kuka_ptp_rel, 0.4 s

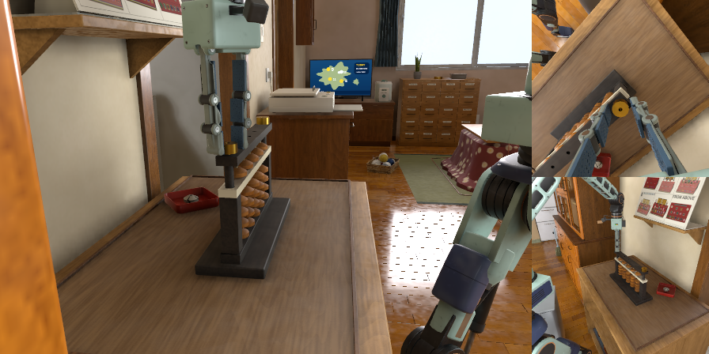R joints 30 40 12 83 -9 58 56, 559 -212 224, 0 0 -100, 95 32 0, 37. Torso joints 371. Base. Camera 846 346 339, -51 -81 -27, -84 54 -2

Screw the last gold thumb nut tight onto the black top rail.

PTP_REL {A1 7.53, A2 1.70, A3 12.14, A4 -0.04, A5 -9.57, A6 1.42, A7 -44.77}
